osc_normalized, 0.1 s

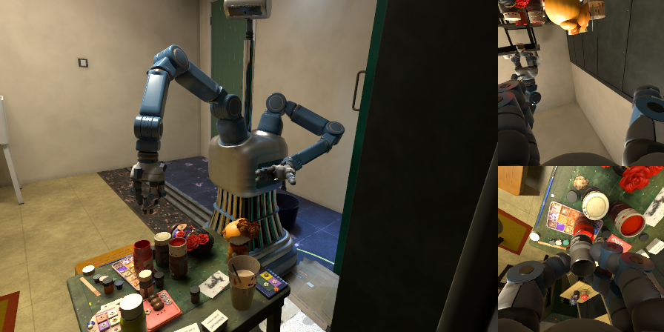R 276 -665 694, 10 -14 -99, 88 47 2, 15, tips 0 -21 115, 16 19 118, -15 14 117. L 387 -204 700, 38 -93 -4, 93 37 4, 115, tips 0 72 116, 15 -70 117, -15 -71 117. Camera 1034 -932 1042, -71 64 -29, 66 75 4

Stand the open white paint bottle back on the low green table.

[-0.047, -0.120, -0.085, -0.004, 0.001, -0.065, 1.00, 0.000, 0.000, 0.000, 0.000, 0.000, 0.000, 0.000, 0.000, 0.000, 0.000, 0.000, 0.000, 0.000, 0.000, 0.000, -1.00, 0.000, 0.000, 0.000, 0.000, 0.000, 0.000, 0.000, 0.000, 0.000]
